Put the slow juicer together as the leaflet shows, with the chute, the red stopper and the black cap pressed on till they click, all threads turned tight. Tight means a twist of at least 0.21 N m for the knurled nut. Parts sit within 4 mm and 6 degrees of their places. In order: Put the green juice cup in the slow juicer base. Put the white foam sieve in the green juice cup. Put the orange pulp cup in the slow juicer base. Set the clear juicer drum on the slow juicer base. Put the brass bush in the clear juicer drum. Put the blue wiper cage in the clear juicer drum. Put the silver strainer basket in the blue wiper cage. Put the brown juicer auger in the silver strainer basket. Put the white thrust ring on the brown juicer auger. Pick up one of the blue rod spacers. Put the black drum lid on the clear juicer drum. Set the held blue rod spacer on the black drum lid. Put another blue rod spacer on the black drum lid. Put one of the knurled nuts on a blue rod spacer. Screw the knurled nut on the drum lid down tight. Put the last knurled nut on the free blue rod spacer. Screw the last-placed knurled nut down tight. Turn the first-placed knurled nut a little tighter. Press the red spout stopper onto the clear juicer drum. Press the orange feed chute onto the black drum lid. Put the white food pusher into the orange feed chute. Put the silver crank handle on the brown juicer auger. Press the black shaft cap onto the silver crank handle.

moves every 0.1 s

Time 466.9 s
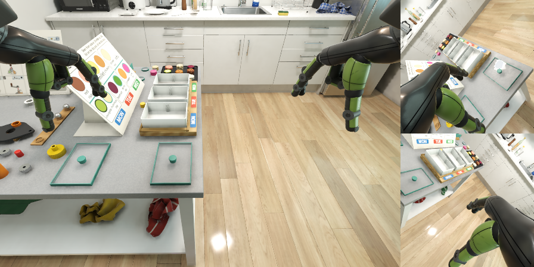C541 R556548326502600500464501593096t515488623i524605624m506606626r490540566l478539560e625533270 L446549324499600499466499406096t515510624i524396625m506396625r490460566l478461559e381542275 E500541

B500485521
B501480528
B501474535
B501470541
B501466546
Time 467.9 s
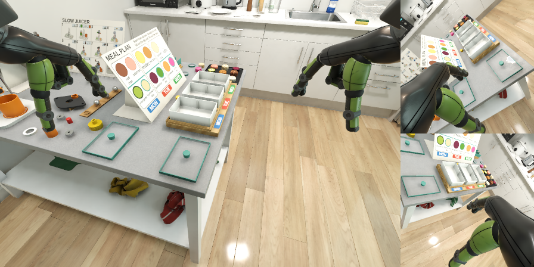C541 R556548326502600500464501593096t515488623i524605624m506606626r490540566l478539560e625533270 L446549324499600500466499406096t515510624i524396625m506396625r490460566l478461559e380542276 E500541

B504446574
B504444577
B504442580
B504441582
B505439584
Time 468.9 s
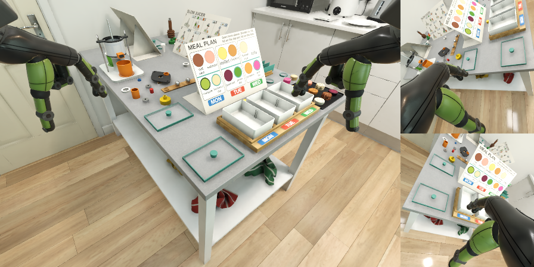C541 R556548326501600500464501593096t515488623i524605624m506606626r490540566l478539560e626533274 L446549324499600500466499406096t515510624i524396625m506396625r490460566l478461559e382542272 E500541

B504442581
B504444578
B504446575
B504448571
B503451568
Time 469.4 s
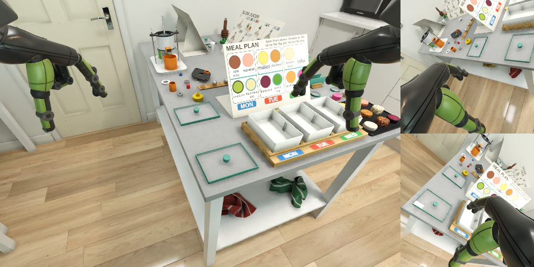C541 R556549326501600500464501593096t515488623i524605624m506606626r490540566l478539560e624533270 L446549324499600500466499406096t515510624i524396625m506396625r490460566l478461559e380542276 E500541

B503454563
B502458558
B502461553
B501466548
B501470542
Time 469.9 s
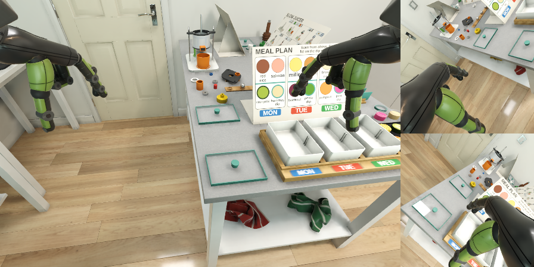C541 R556549326501600500464501593096t515488623i524605624m506606626r490540566l478539560e624533270 L446549324499600499466499406096t515510624i524396625m506396625r490460566l478461559e380542276 E500541

B501474536
B501479529
B500484522
B500488516
B500493509
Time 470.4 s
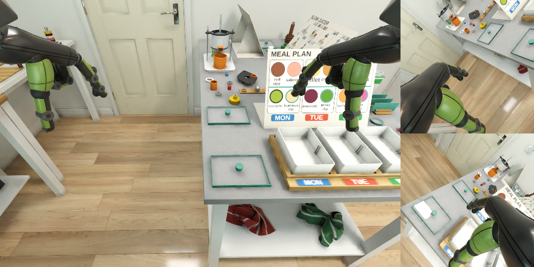C541 R556549326501600500464501593096t515488623i524605624m506606626r490540566l478539560e624533271 L446549324499600499466499406096t515510624i524396625m506396625r490460566l478461559e380542275 E500541

hold
hold
hold
hold
hold
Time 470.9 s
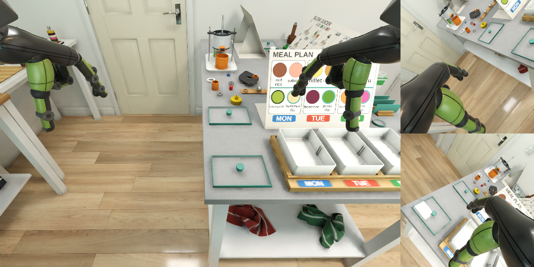C541 R556549326502600500464501593096t515488623i524605624m506606626r490540566l478539560e625533270 L446549324499600499466499406096t515510624i524396625m506396625r490460566l478461559e380542275 E500541

hold
hold
hold
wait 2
B500498500
B500494500
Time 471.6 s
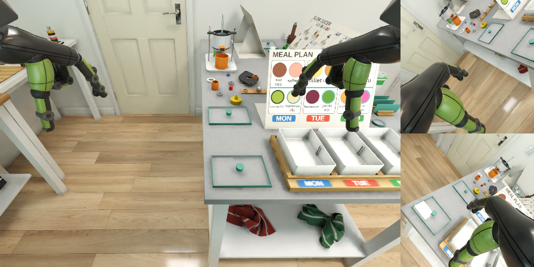C541 R556549326502600500464501593096t515488623i524605624m506606626r490540566l478539560e625533270 L446549324499600499466499406096t515510624i524396625m506396625r490460566l478461559e380542275 E500541

B500490500
B500485500
B500480500
B500476500
B500472500
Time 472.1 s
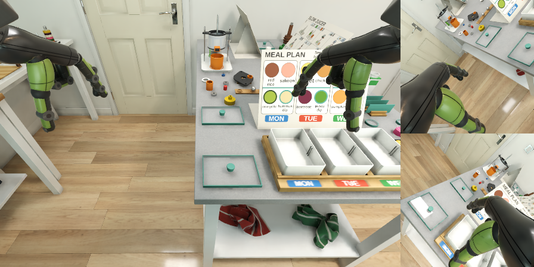C541 R556549326502600500464501593096t515488623i524605624m506606626r490540566l478539560e625533270 L446549324499600499466499406096t515510624i524396625m506396625r490460566l478461559e381542276 E500541

B500467500
B499463501
B499459501
B500455500
B500452500
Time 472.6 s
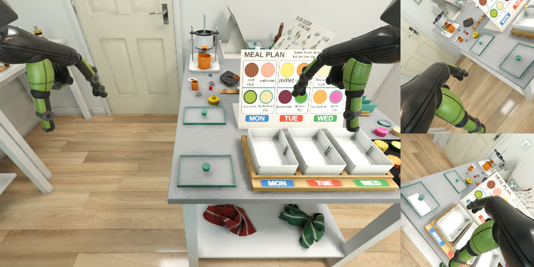C541 R556548326502600500464501593096t515488623i524605624m506606626r490540566l478539560e625533270 L446549324499600499466499406096t515510624i524396625m506396625r490460566l478461559e381542276 E500541

B500449500
B499445500
B499442500
B500440500
B500438500
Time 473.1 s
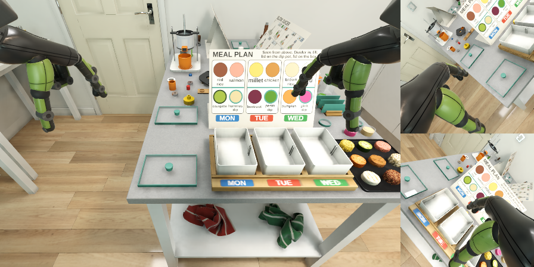C541 R556548326502600500464501593096t515488623i524605624m506606626r490540566l478539560e625533270 L446549324499600499466499406096t515510624i524396625m506396625r490460566l478461559e380542276 E500541

B499436501
B499434501
B500432500
B500431500
B499430500
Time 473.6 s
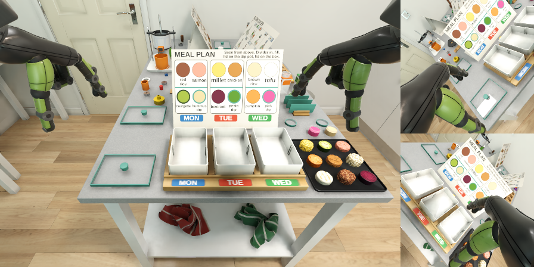C541 R556549326502600500464501593096t515488623i524605624m506606626r490540566l478539560e625533270 L446549324499600499466499406096t515510624i524396625m506396625r490460566l478461559e380542276 E500541

B499429501
B500429501
B500430500
B499430500
B499431500
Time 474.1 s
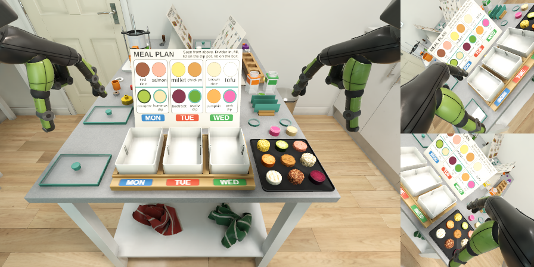C541 R556549326501600500464501593096t515488623i524605624m506606626r490540566l478539560e624533270 L446549324499600499466499406096t515510624i524396625m506396625r490460566l478461559e380542275 E500541

B500432500
B500433500
B499434501
B499436501
B500439500
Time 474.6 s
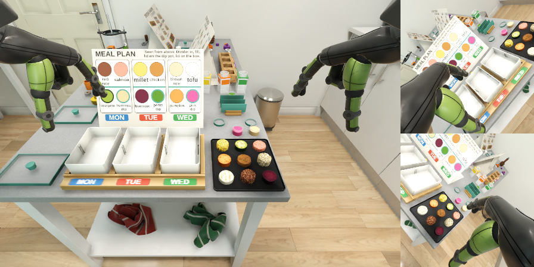C541 R556549326501600500464501593096t515488623i524605624m506606626r490540566l478539560e624533270 L446549324499600499466499406096t515510624i524396625m506396625r490460566l478461559e380542275 E500541

B500442500
B499444500
B499447500
B500450500
B500453501
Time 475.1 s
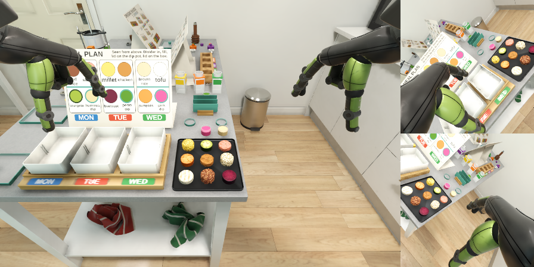C541 R556549326501600500464501593096t515488623i524605624m506606626r490540566l478539560e624533270 L446549324499600499466499406096t515510624i524396625m506396625r490460566l478461559e380542276 E500541

B500457501
B500461500
B500466500
B499470500
B499474500
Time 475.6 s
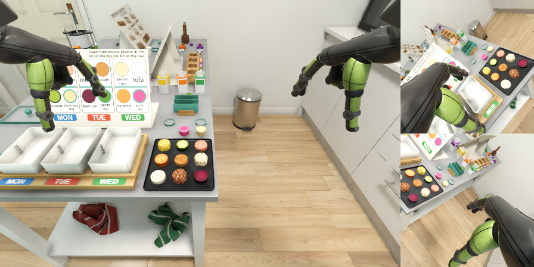C541 R556549326501600500464501593096t515488623i524605624m506606626r490540566l478539560e624533270 L446549324499600499466499406096t515510624i524396625m506396625r490460566l478461559e379542275 E500541

B500478500
B500482500
B500487500
B500492500
hold
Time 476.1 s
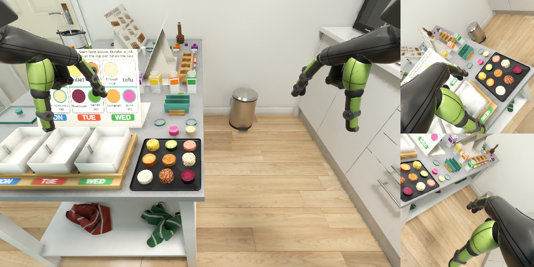C541 R556549326501600500464501593096t515488623i524605624m506606626r490540566l478539560e624533270 L446549324499600499466499406096t515510624i524396625m506396625r490460566l478461559e380542275 E500541

B500497503
B500494509
B500489516
B500484522
B501479529
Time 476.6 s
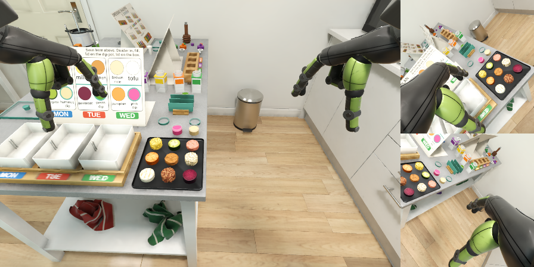C541 R556548326502600500464501593096t515488623i524605624m506606626r490540566l478539560e626533271 L446549324499600499466499406096t515510624i524396625m506396625r490460566l478461559e382542274 E500541

B501474535
B501470541
B501466547
B502461553
B502457558
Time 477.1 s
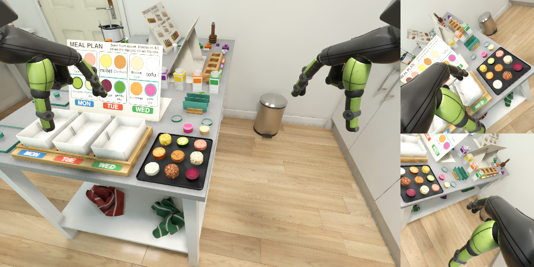C541 R556548326502600500464501593096t515488623i524605624m506606626r490540566l478539560e625533270 L446549324499600499466499406096t515510624i524396625m506396625r490460566l478461559e381542276 E500541

B503454563
B503452567
B504449571
B504446575
B504444578
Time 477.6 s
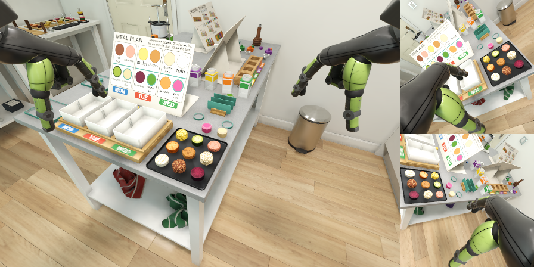C541 R556548326502600500464501593096t515488623i524605624m506606626r490540566l478539560e625533270 L446549324499600500466499406096t515510624i524396625m506396625r490460566l478461559e380542276 E500541

B504442580
B504440582
B505439584
B505439585
B505439585
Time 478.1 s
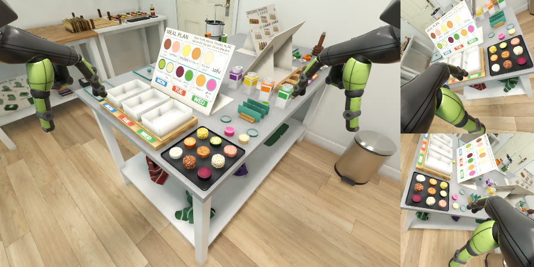C541 R556548326501600500464501593096t515488623i524605624m506606626r490540566l478539560e624533271 L446548324499600500466499406096t515510624i524396625m506396625r490460566l478461559e380542276 E500541

B505439584
B505439583
B504441582
B504442581
B504444578
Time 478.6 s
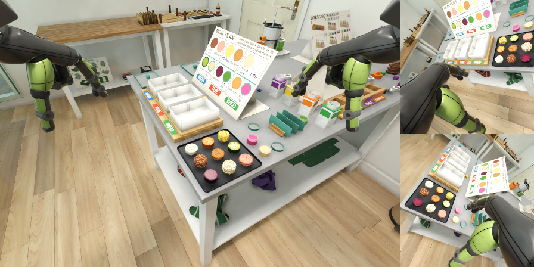C541 R556549326501600500464501593096t515488623i524605624m506606626r490540566l478539560e624533270 L446548324499600500466499406096t515510624i524396625m506396625r490460566l478461559e380542276 E500541

B504446575
B503448571
B503451568
B503454563
B503457558
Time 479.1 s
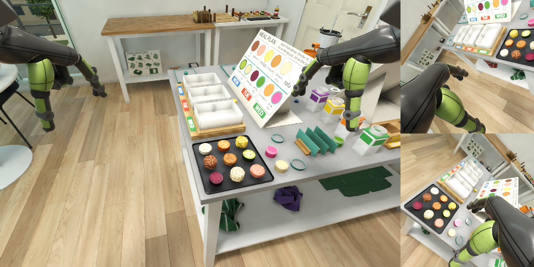C541 R556549326501600500464501593096t515488623i524605624m506606626r490540566l478539560e624533270 L446548324499600500466499406096t515510624i524396625m506396625r490460566l478461559e380542276 E500541

B502461553
B501466548
B501470542
B501474536
B501478530
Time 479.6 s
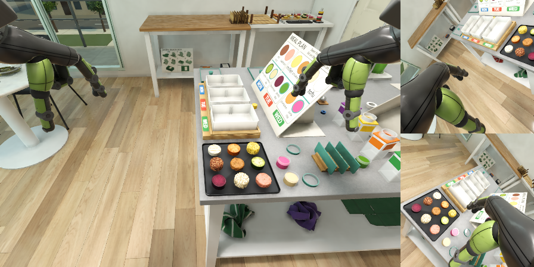C541 R556549326501600500464501593096t515488623i524605624m506606626r490540566l478539560e624533270 L446549324499600500466499406096t515510624i524396625m506396625r490460566l478461559e380542276 E500541

B500483523
B500488516
B500493510
hold
hold
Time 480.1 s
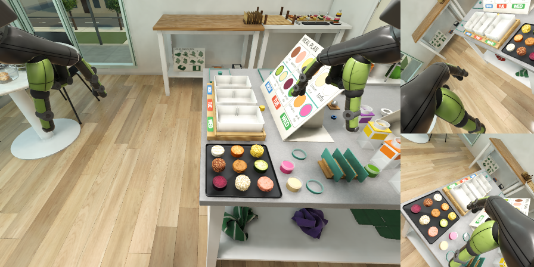C541 R556549326501600500464501593096t515488623i524605624m506606626r490540566l478539560e624533270 L446549324499600499466499406096t515510624i524396625m506396625r490460566l478461559e379542275 E500541

hold
hold
hold
hold
hold
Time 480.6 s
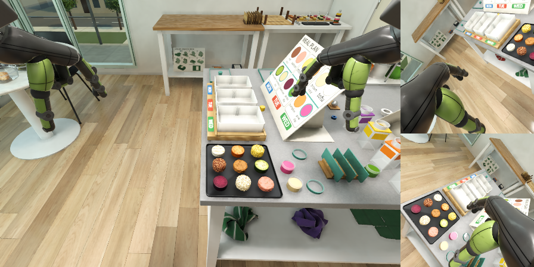C541 R556549326501600500464501593096t515488623i524605624m506606626r490540566l478539560e624533270 L446549324499600499466499406096t515510624i524396625m506396625r490460566l478461559e380542275 E500541

hold
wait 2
B500498500
B500494500
B500489500
B500484500
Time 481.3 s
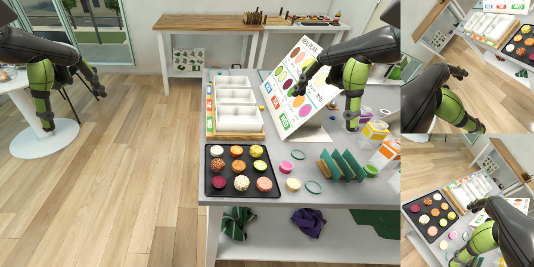C541 R556548326502600500464501593096t515488623i524605624m506606626r490540566l478539560e625533270 L446549324499600499466499406096t515510624i524396625m506396625r490460566l478461559e381542275 E500541

B500479499
B500474499
B501470499
B501466499
B500461499
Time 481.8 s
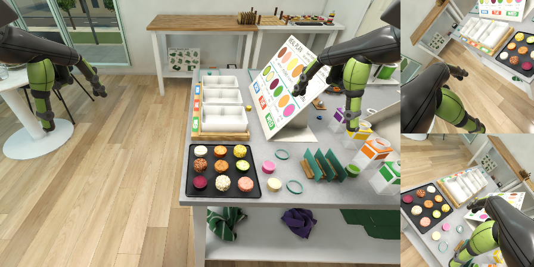C541 R556548326502600500464501593096t515488623i524605624m506606626r490540566l478539560e625533270 L446549324499600499466499406096t515510624i524396625m506396625r490460566l478461559e381542276 E500541

B500457499
B500453499
B501450498
B501446498
B501443498
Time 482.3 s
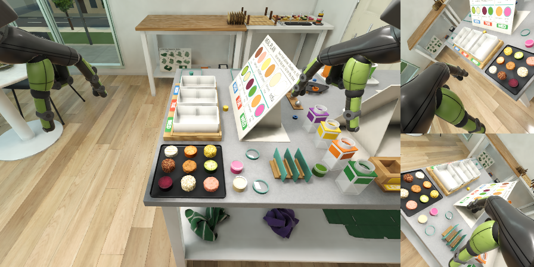C541 R556548326502600500464501593096t515488623i524605624m506606626r490540566l478539560e625533270 L446549324499600499466499406096t515510624i524396625m506396625r490460566l478461559e380542276 E500541

B500441499
B500438499
B501436498
B501434498
B501432498
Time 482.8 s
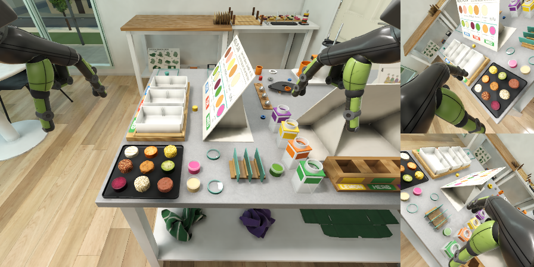C541 R556548326502600500464501593096t515488623i524605624m506606626r490540566l478539560e625533270 L446549324499600499466499406096t515510624i524396625m506396625r490460566l478461559e380542276 E500541

B501431498
B500431498
B500430498
B501430498
B501430498
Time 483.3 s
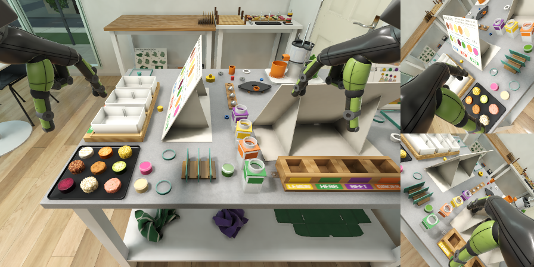C541 R556548326501600500464501593096t515488623i524605624m506606626r490540566l478539560e624533270 L446549324499600499466499406096t515510624i524396625m506396625r490460566l478461559e380542276 E500541

B501430498
B501431498
B500433498
B500435498
B501437499
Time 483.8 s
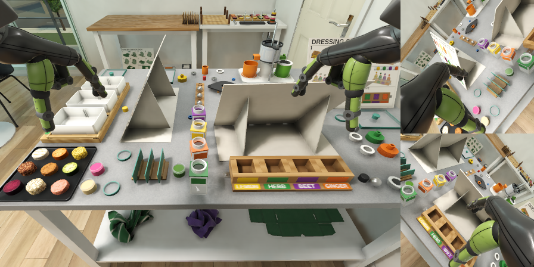C541 R556549326501600500464501593096t515488623i524605624m506606626r490540566l478539560e624533270 L446549324499600499466499406096t515510624i524396625m506396625r490460566l478461559e380542275 E500541

B501439499
B500442498
B500444498
B501447499
B501451499
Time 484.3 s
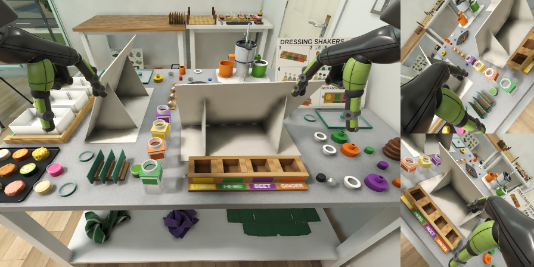C541 R556549326501600500464501593096t515488623i524605624m506606626r490540566l478539560e624533270 L446549324499600499466499406096t515510624i524396625m506396625r490460566l478461559e380542276 E500541

B500455498
B500459498
B501463499
B501468500
B500472500
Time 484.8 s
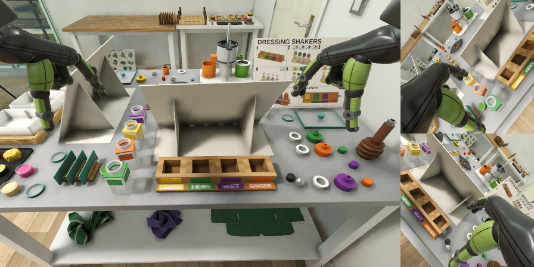C541 R556549326501600500464501593096t515488623i524605624m506606626r490540566l478539560e624533270 L446548324499600499466499406096t515510624i524396625m506396625r490460566l478461559e379542275 E500541

B500476499
B500481499
B500486499
B500491500
hold
